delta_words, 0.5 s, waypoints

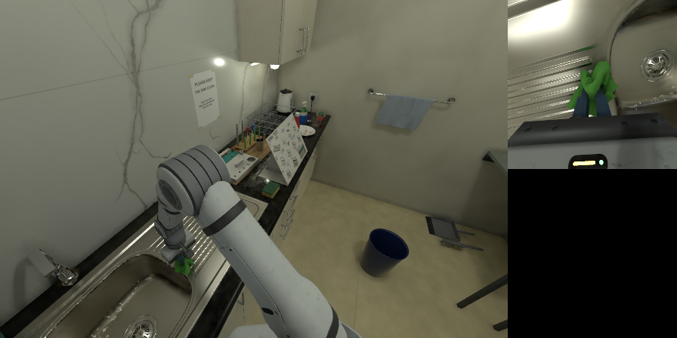R -272 738 388, 0 100 0, -60 0 -80, 11. Base. Camera 1634, 0 60 80, 100 0 0

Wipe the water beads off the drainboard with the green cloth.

R left 75 down 1 away 31 tipaway 2 tipleft 2 close 5 B500500500
